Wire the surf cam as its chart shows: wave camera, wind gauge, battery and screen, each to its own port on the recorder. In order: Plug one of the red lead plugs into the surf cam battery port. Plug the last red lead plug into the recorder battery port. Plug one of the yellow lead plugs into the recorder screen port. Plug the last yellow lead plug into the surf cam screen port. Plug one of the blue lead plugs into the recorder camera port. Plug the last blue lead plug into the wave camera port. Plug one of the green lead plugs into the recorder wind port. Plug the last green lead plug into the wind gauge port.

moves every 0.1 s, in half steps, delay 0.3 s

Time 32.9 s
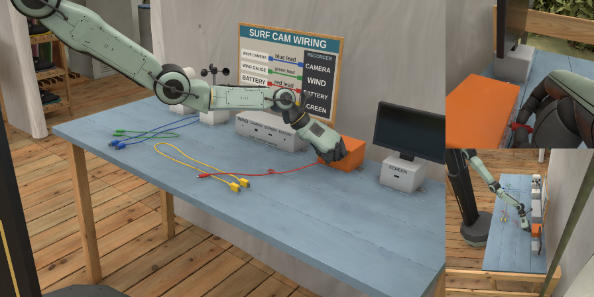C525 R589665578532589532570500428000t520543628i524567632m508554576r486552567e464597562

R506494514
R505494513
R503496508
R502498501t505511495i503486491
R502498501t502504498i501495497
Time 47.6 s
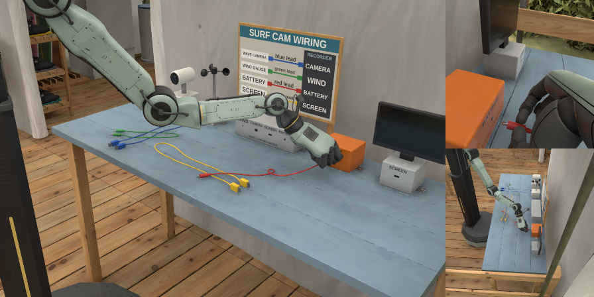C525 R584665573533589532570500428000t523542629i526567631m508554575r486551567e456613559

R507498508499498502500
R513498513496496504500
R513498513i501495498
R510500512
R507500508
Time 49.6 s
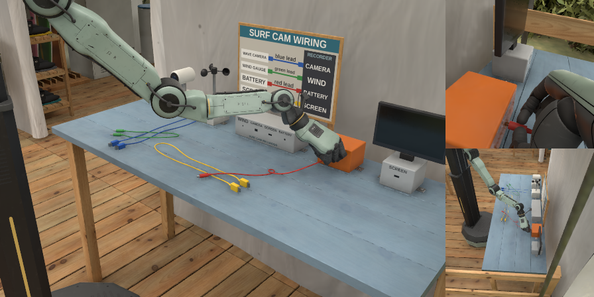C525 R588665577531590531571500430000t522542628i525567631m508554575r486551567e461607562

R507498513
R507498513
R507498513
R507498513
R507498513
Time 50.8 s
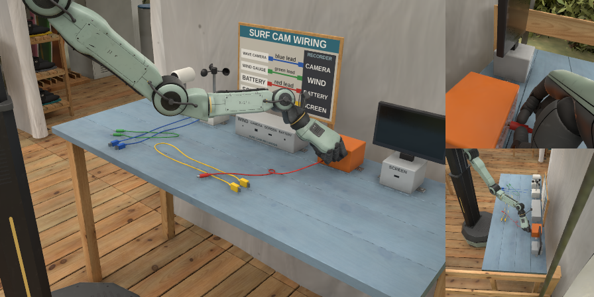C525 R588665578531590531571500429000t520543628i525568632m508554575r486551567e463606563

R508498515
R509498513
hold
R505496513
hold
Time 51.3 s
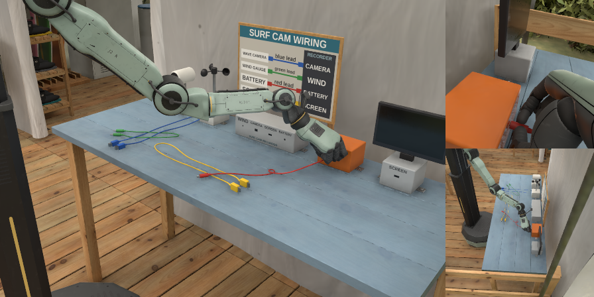C525 R589665579531590531571500429000t522543628i525567632m508554575r486551567e463605563

hold
hold
R504498506
R502500501
R499500497
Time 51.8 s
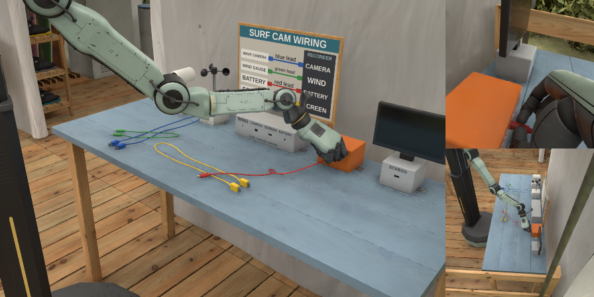C525 R589665579531590531571500429000t522543628i525567632m508554575r486551567e464605563

hold
R498500499
R499500497t504514493i503484489
Rt503510496i502487492r500501500
Rt502506498i501491494m500500499
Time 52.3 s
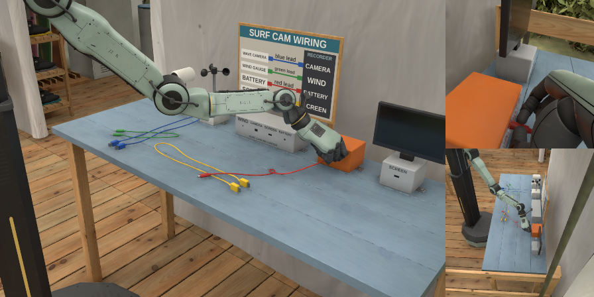C525 R589665579531590531571500430000t522543629i525567632m508554575r486551567e463605563

Rt502505498i502493496
Rt501502499i501498499m500500501r500499500
R498500499t500500499i501501500m500500501
R499500502i500501500
Rt500499500i500502500
R500500500
Rt499496500i499504500
Rt500494500i499508500m500499504r500499504
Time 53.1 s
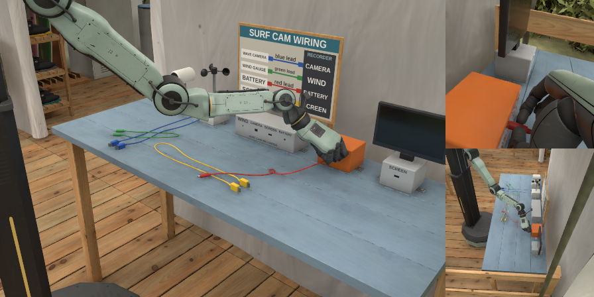C525 R589665578531590531571500430000t523542629i525568631m508554576r486551567e463606563

Rt500495500i499506499m500499507r500497507
Rt499499500m500500507r500498509
Rt499501500m500500507r500499507
Rm500499506r500500505
Rt500501500m500499505
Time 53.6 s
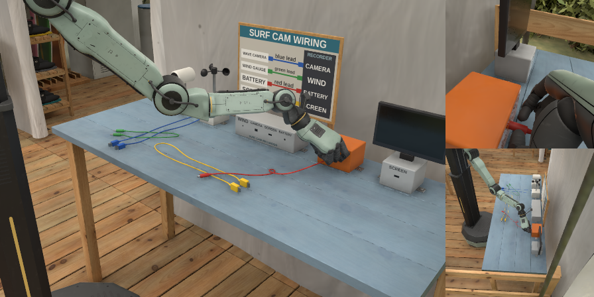C525 R589665578531590531571500430009t523536629i524575631m508553580r486550571e463606563

hold
Rr500500501
R498500499t500498500i499502500
R494496495
R488492488
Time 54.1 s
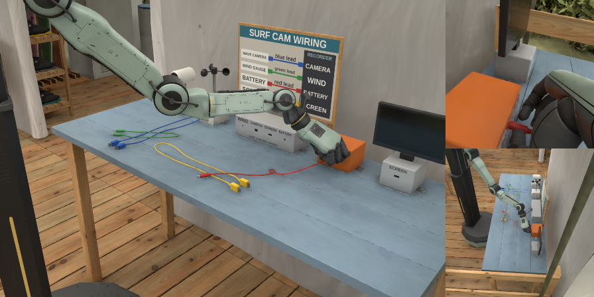C525 R589665578531590531571500430007t522537629i524576630m508552589r486549579e463606563

R476486477
R462482468502496501500
R446484469507490499500
R436486472510484498500
R444492481507484499500
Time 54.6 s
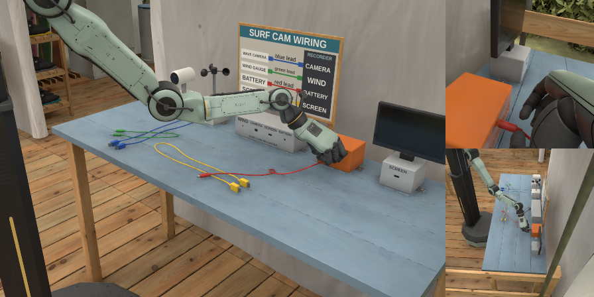C525 R585663575531590531571500430010t522536629i523577631m508552589r486549580e459609561

R474496494
R495500502
hold
hold
R501500498
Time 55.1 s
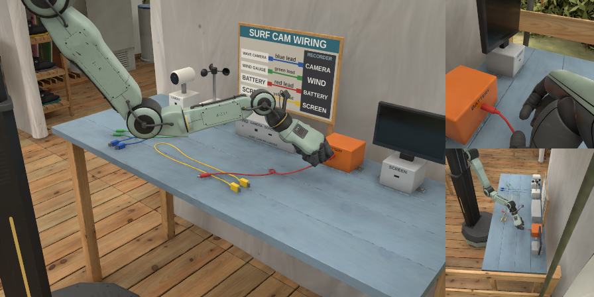C525 R573660570529588539578502437010t522536629i523578631m508552589r486549580e445620554

hold
R500502500e498490499
Re496484500
Re496480500
Re496476500
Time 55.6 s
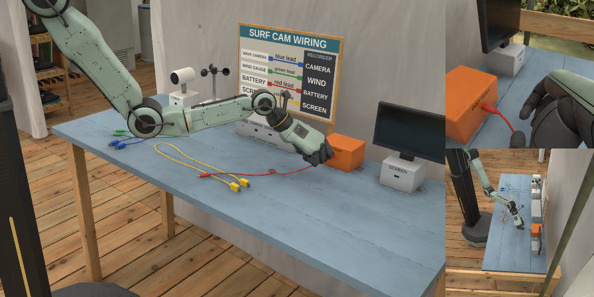C525 R573660570528588539578503437010t522536629i523578631m508552589r486549580e446620554

Re498470499
Re498468499
Re498466499
Re498462499
Re500460500
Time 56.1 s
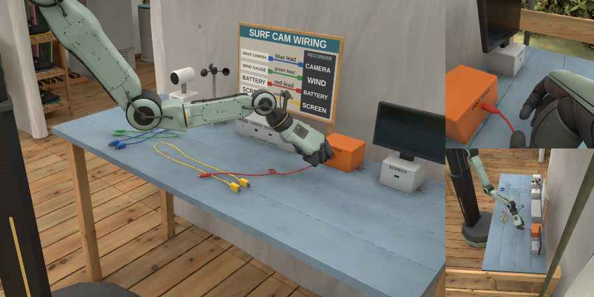C525 R573660570528588539578503437010t522536629i523578631m508552589r486549580e445614554

Re502460501
Re502460501
Re504458500
Re504456500
Re506456501
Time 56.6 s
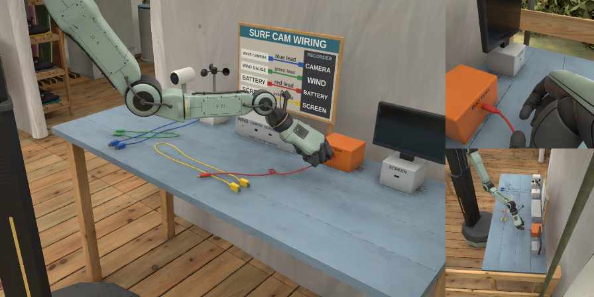C525 R573660570528588539578503437010t522536629i523578631m508552589r486549580e446603554

Re508456502
Re509456500
R500498500e511454501
Re513452502
Re513458502
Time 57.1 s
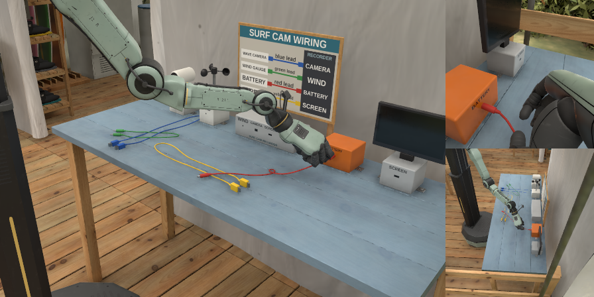C525 R573661570528588539578503437010t522536629i523578631m508552589r486549580e448591555

Re509470500
R500498500e506480501
Re504488500
hold
hold
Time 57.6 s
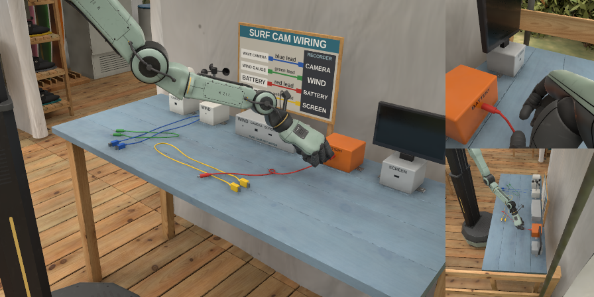C525 R573660570528588539578503437010t522536629i523578631m508552589r486549580e451580555

hold
R496500498 B501500500
R491500496 B504500500
R487500494 B507500500
R484500492 B510500500
R481500488 B512500500
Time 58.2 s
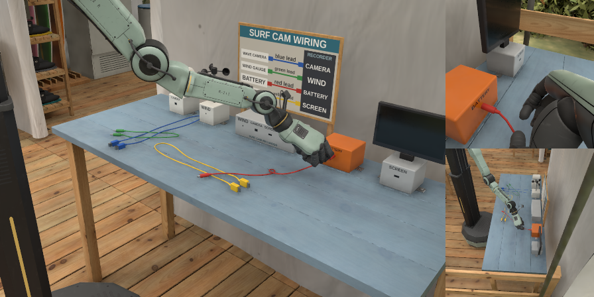C525 R573660570528588539578503437010t522536629i523578631m508552589r486549580e452578555

R479500488 B513500500
R475500488 B514500500
R475500488 B514500500
R479500489 B513500500
R480500490 B511500500
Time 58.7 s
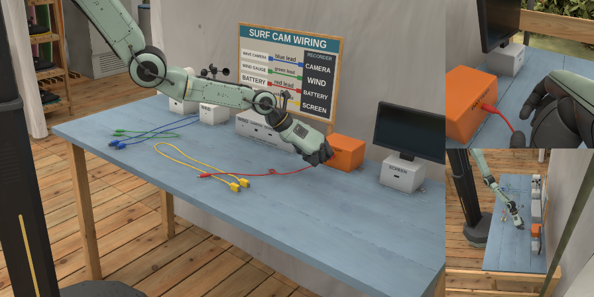C525 R573660570528588539578503437010t522536629i523578631m508552589r486549580e450583556

R485500490 B509500500
R488500492 B506500499
R493498496 B503500499
hold
hold
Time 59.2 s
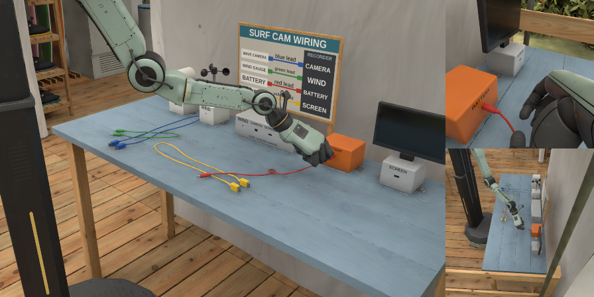C525 R573660570528588539578503437010t522536629i523578631m508552589r486549580e448587558

R500500500
hold
hold
hold
R467500499507488499500
R436498497514476498500
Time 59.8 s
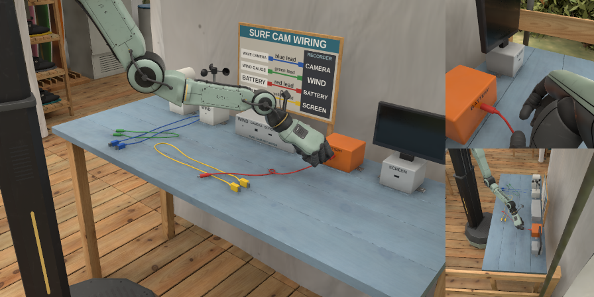C525 R573660569528588539578503437010t522536629i523578631m508552589r486549580e448587558

R423498498515472496500
R425496498517472497500
R423500498518470500500
R422502499517468502500
R424502500516462504500
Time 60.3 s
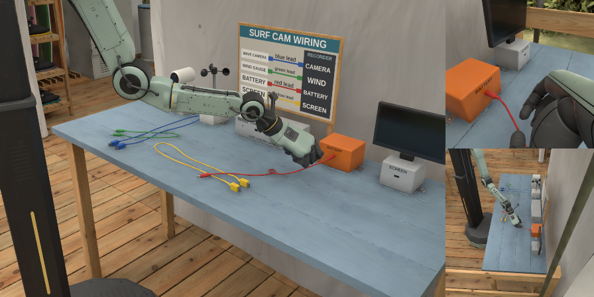C525 R562660570523584549586506449010t522536629i523578631m508552589r486549580e437592555

R427502499513454504500
R437500500509444504500
R449504504502438505500
R459504502497434505500
R462506504496432504500
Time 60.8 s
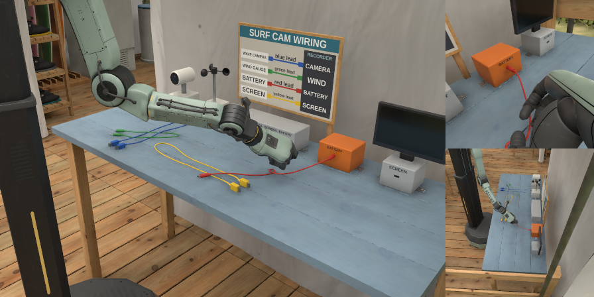C525 R540660570503576565597512481010t522536629i523578631m508552589r486549580e426595551

R464504505496432504500
R461504507494430504500
R461504507492430503500
R461504507493432501500
R460504509494432499500
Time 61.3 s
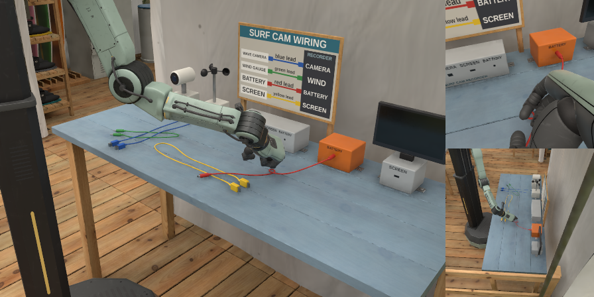C525 R526661571463577552590516540010t522535629i523578631m508552589r486549580e441590545

R457504510494432499500
R457504510494432499500
R455504509492432498500
R453504510493432496500
R453504510496432496500
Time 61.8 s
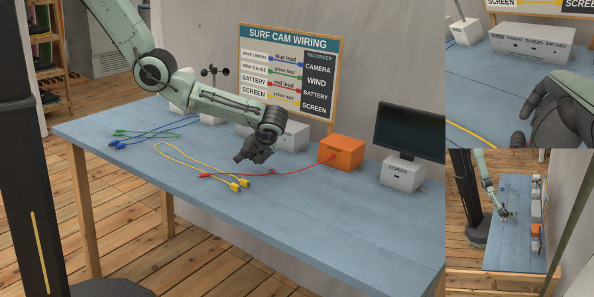C525 R514663571441580515549520585010t522535629i523578631m508552589r486549580e457582546

R453506510496434496500
R455504509496438496500
R462504505496450498500
R473502505498464499500
R484502501500480500500
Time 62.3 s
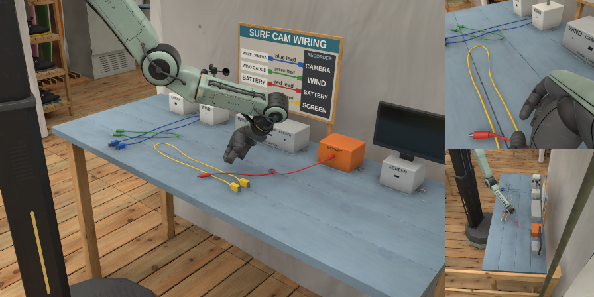C525 R502664572449582474490524597010t522535629i523578631m508552589r486549580e458582556

hold
hold
hold
hold
R493504496505500503500
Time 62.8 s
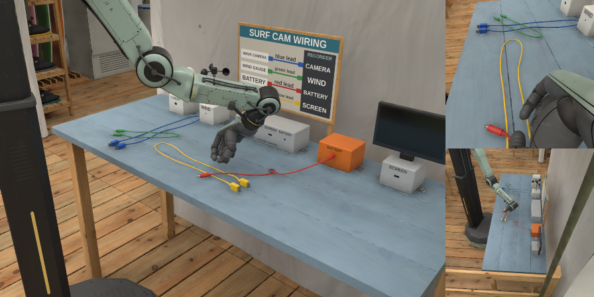C525 R496665572460583460464526589010t522535629i523578631m508552589r486549580e454584560

R485508490512502504500
R478512482520504505500
R473516478526504506500
R470520479526504506500
R473522482521504506500
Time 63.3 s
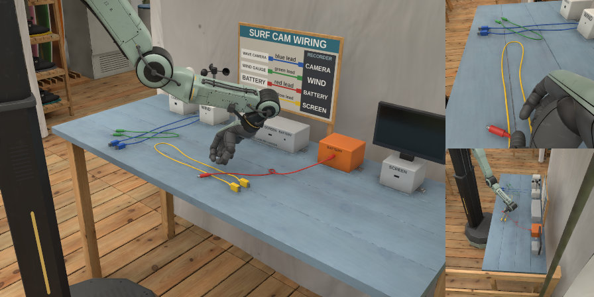C525 R494666571458583464464521591010t522535629i523578631m508552589r486549580e453585559

R484524488512502504500
R492524494504502502500
R496518500
R498512499500500500500
hold
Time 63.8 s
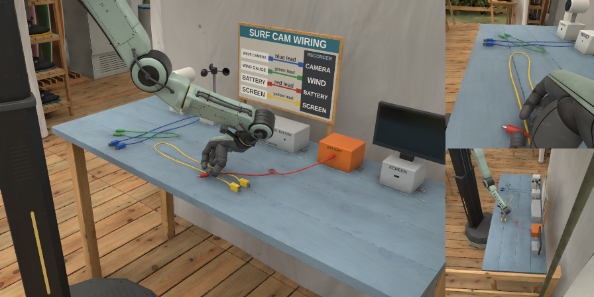C525 R487672567453587483466501594010t522535629i523578631m508552589r486549580e453585553

R500500500
Rt500502500i500498500
Rt500505500i501495500
hold
Ri501495500
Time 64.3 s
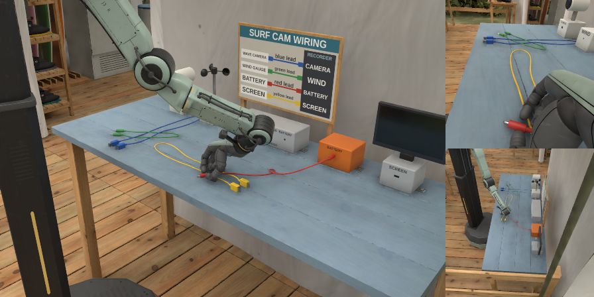C525 R487675567453586483467500594010t522535629i523578631m508552589r486549580e455584552

Ri500495500
Ri500495500
Rt500502500i500495500
Rt500504500i501495500
Rt500504500i500499500
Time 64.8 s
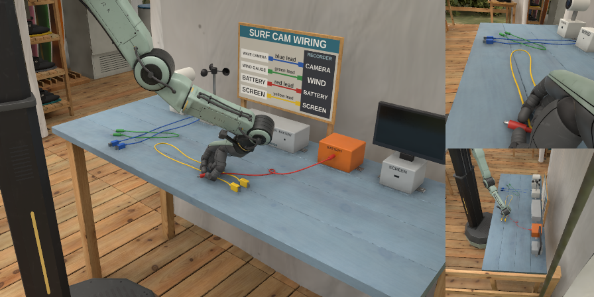C525 R487675567453587483467500594002t522541629i524571631m508552589r486549580e455584552

Rt501503498i501496498r500500499
Rt501505497i501494497m500500497r500500497
Rt500506497i501493496m500500496r500500496
Ri501493496m500500496
Ri501494497m500500496r500500497
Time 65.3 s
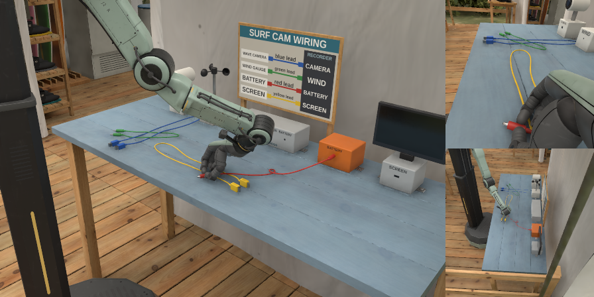C525 R487675567453587483467500594000t522542629i525567632m508552589r486549580e455584552

Rm500500496r500500497
R500498500m500500496r500500497
R500490500m500500496r500501497
R500480500
R504468502500506500500t501506497m500500497r500501497
